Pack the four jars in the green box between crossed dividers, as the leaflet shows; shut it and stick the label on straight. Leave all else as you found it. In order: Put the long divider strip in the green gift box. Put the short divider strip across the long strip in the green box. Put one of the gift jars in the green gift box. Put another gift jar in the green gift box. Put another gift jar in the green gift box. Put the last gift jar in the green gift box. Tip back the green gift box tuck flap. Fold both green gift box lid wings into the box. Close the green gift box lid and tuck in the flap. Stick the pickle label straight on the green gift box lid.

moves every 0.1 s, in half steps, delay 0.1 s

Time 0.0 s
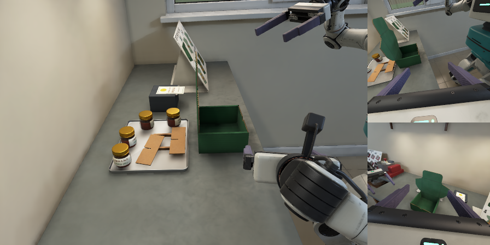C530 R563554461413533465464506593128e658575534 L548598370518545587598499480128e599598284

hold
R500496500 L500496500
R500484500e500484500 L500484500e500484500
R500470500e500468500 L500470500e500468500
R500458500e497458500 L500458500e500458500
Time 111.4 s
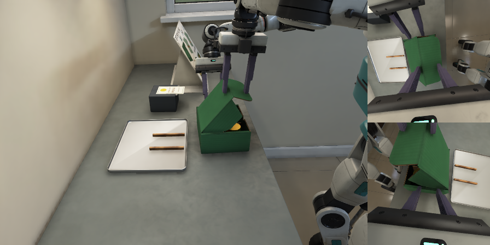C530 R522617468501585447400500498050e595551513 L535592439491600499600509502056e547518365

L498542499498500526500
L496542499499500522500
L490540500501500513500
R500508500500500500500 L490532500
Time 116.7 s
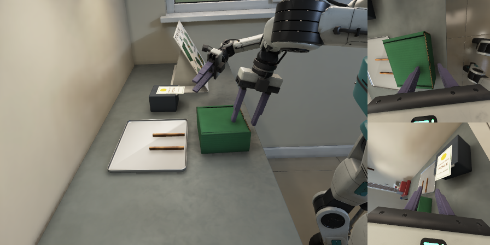C530 R504610500438535430505591540044e612565521 L543619440474597499597526503060e548529371

R476506542467554471500
R479506539471550471500
R484506535473542475500
R488504526480530483500
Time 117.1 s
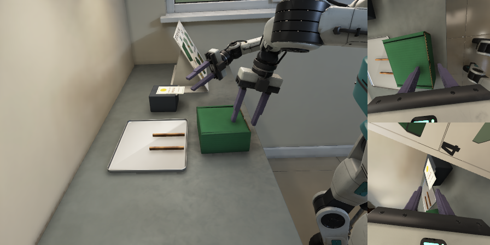C530 R500611509422535448535593509044e622565526 L543619440474597499597526503060e548529371

R493504517488520489500
R494502508495510494500
R499502502
hold
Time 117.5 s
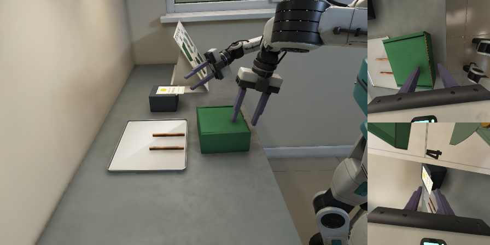C530 R498612512418537456543590497044e624564528 L543619440474597499597526503060e548529371

hold
R492502494 L500494500
R481504489 L497484498501500498500
R471508481502502501500 L485470494508496499500
R467512481 L474464488517490497500
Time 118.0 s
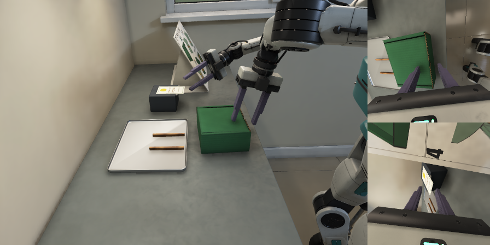C530 R497612511418537455543590497044e622564527 L543618439475597499597525503060e548528370

R471514481 L455466480526484495500
R479510487500500500460 L440474471535478493460e485498395
R489506495500500500460 L430480466542474494460e492506382
R497500500500500500460 L430484466542476494460
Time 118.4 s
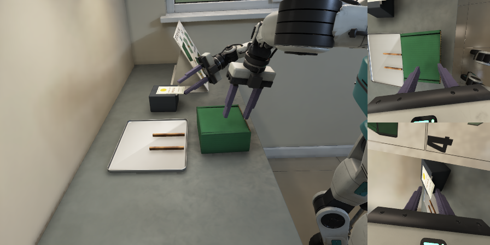C530 R490614507418537456542591497044e616566523 L533611435478596514596520519060e544526353

L455490477526484495500
R500500500500500500468 L485496494510494497460
L500500503500500500474
hold
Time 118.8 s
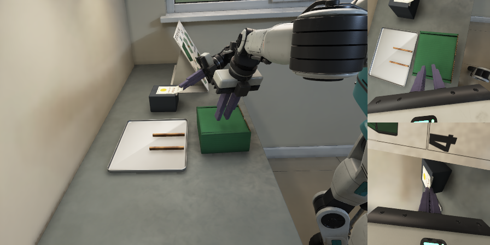C530 R490614507418536456542591497000e615566523 L524608431479593531594510533020e544528337

hold
hold
hold
hold
R502498501 L491498496506496499500
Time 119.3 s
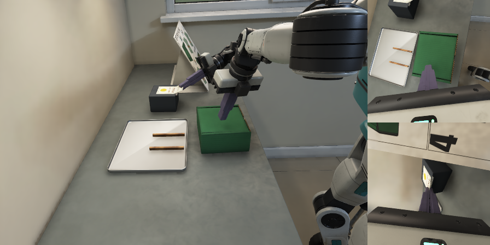C530 R490614507418536456541591497000e616566523 L524608431479593531594511533000e544528337

R499488502 L482496491511492498500
R496466502 L471492486518488496500
R493448500 L465490484522486497500
R499440492 L466490485520488497500
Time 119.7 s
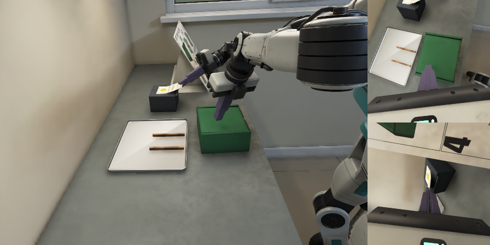C530 R489609507418536456542591497000e616564524 L519607429478590538591505540000e545530332

R505438479 L475494489514492498500
R523448462500498500500 L486496495
R539466440500496500500 L496500499503498500500
R555484421500494500500 L500500500
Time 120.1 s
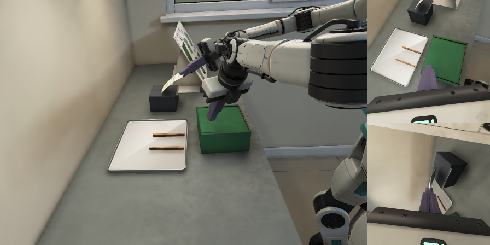C530 R492597501418537456542591497000e620557529 L514606427478587545589500545000e546532325

R566494410
R573498404500494500500
R574500403
R572502402498494499500
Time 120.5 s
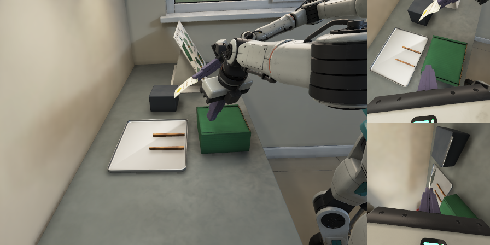C530 R506596481420537454542591499000e628550535 L515606427477586545589500545000e546532325

R571500400498492499500
R573502400500492500500e475446497
R573504404501494498500e475460494
R566506417500496497500e473476490
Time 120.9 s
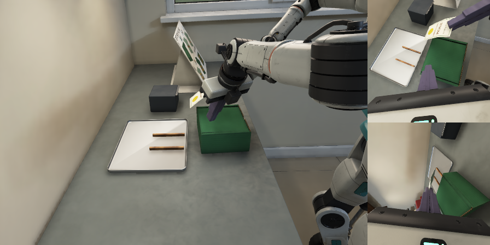C530 R522596459421536450542591500000e626536536 L514606427477586545589500545000e546533325

R556504427500496500500
R541504448500496500500
R524502468
R512500484
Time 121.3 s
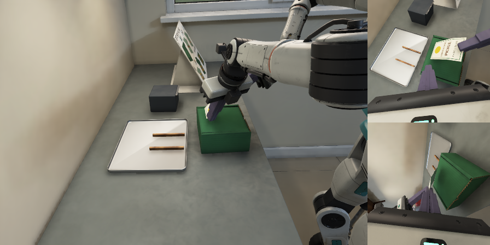C530 R532597446422537449542591501000e621533534 L514606427477586545589500545000e546532325

hold
R500500500500498500500
hold
hold
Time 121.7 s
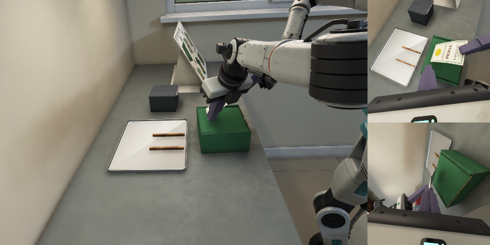C530 R533597444423537448542591501000e620533534 L515606427477586545589500545000e546532325

R498508499
R498518499 L500500503
R503528500 L499504514
R504536501500498500500 L499508532
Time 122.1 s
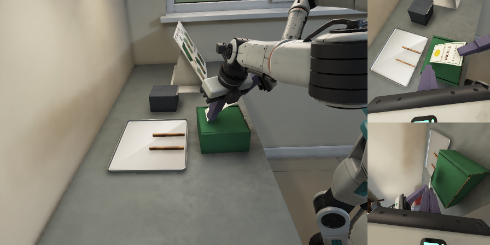C530 R533599444423537448542591502000e619535533 L514606427477586545589500545000e546532325

R507540500 L499514556
R512540501e500526497 L497518572
R510536503 L499522569499502502500
R507532500 L499526552
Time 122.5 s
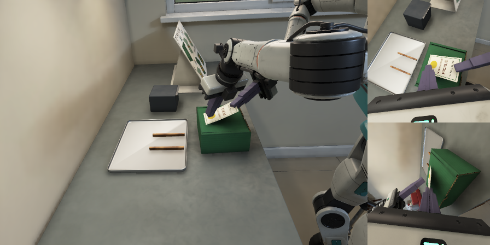C530 R535608444424537447542591502000e620541533 L514609440478587545589500545000e544535336

R506522499 L499528529500500500500
R503516500 L499528512
L500522503e501506506
R500502500500500500510 L500516500
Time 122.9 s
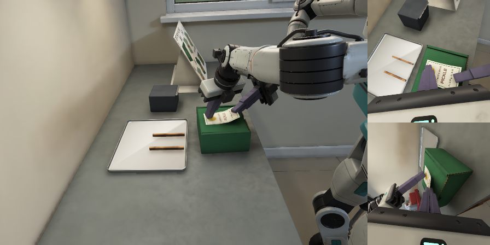C530 R536612444424537447542591502000e620545533 L514615446478587544589500545000e544538344

R500500500500500500508
hold
hold
hold
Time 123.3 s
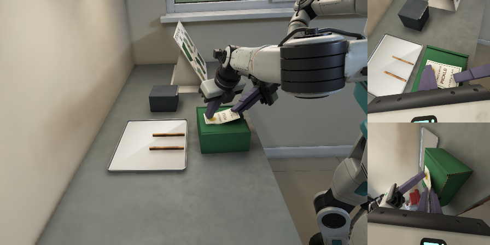C530 R536612444424537447542591502006e620545532 L514615446477586545589500545000e544538344

hold
hold
hold
hold
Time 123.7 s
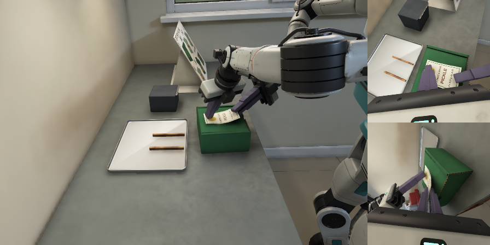C530 R536612444424537447542591502006e620545532 L514615446477586545589500545000e544538344

hold
R496502502
hold
hold
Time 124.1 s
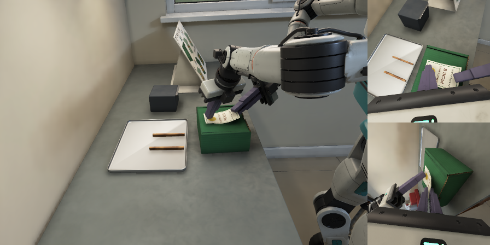C530 R536612444424537447542591502006e620545532 L514615446477586545589500545000e544538344

hold
R504502501
R513500502
R524496505
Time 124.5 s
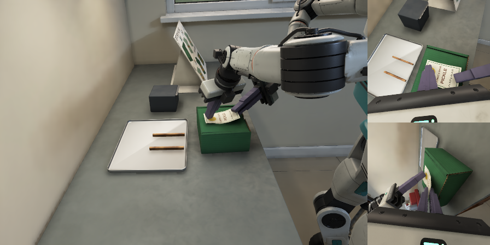C530 R536612444424537447542591502006e620545533 L514615446477586545589500545000e544538344

R536490509
R544478518e555492523
R545468530e574486527 L501514498
R532462551 L507506500
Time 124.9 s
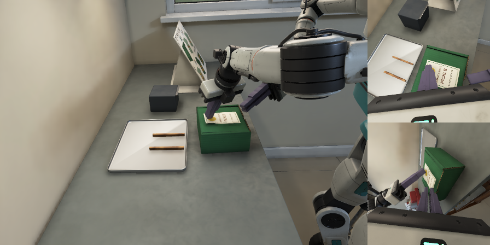C530 R545609447424537447542591502006e628544536 L514615446477586545589500545000e544538344

R517458567500500500540 L517496500
R505464568500500500540 L534494500
R496472559497500500540 L542496501
R491480553498500499540 L543502502
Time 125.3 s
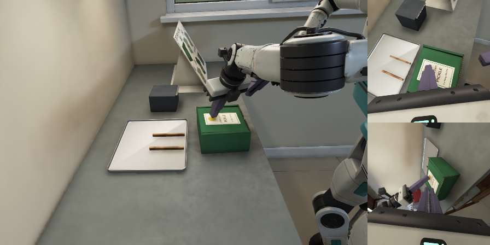C530 R549600460423537447542591502012e647539540 L519614446478587544589500545000e544538344

R492488541500500500537 L526508502
R494492528e513500499 L510514500e500500503
R497496520500500500500 L503516500
R498496513 L500514500
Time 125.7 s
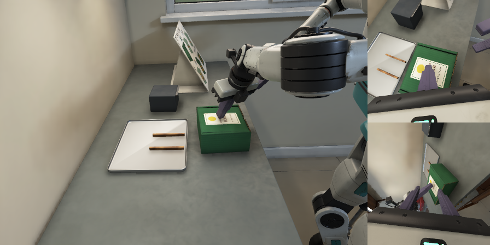C530 R547598468423537448542591502060e655539540 L524615446477586545589500545000e544538343

R499500504 L503514500
L507504500
L520494500
L543492502
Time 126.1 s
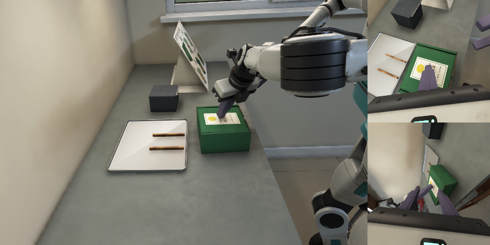C530 R547598470423537448543590502060e656538540 L525615446477587544589500545000e544537343

L555496503
L540510502
L514520501
L502516501
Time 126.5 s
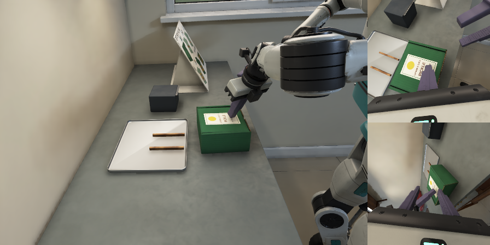C530 R547597470423537447543590502060e656538540 L534615446477587545589500545000e544538344

hold
hold
L500502500
L500492497500498497500
L501472486501496498500
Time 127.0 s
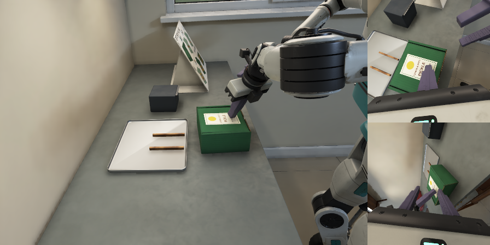C530 R547598470423537447543590502060e656538540 L534615446478587544589500545000e544538344

L501452471502492501500
L505448446503486502500
L507452423503480502540
L507456406505474504540e519476417
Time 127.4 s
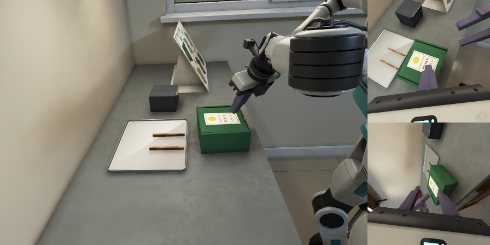C530 R547598470423537447543590502060e656538540 L534606437473586544585500552000e544534336

L509460397505472504540e526476410
L508466402503474502540
L507470416503476502540
L504478441502482501540
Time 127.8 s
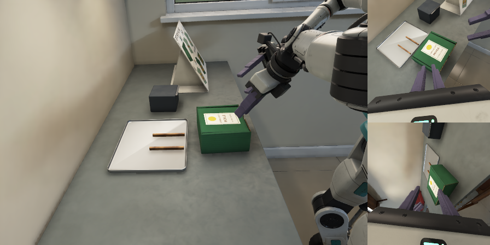C530 R547597469423537447543590502060e656538540 L536597416463583541573500568030e549530317

L503488462500490500520
L501496481500496500500
L499500494500498500500
L500500500
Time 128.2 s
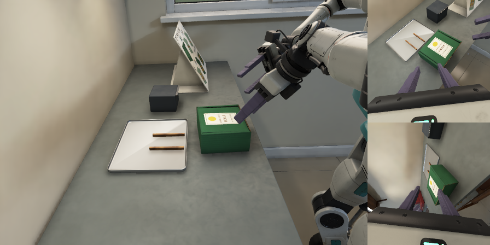C530 R547597469423537447543590502060e656538540 L536595409459582539569499573060e553529309

hold
L500500500
hold
hold
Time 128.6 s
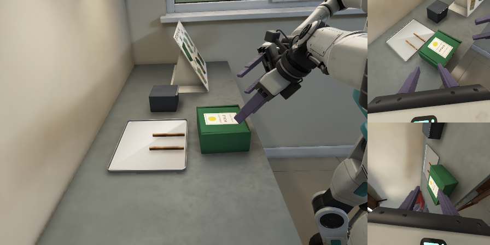C530 R547597469423537447543590502060e656538540 L536595409459583539568499573060e553529309

hold
hold
hold
hold
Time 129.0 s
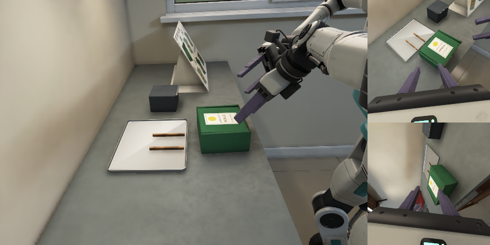C530 R547597470423537447543590502060e656538540 L536595409459583539568499573060e553529309

done
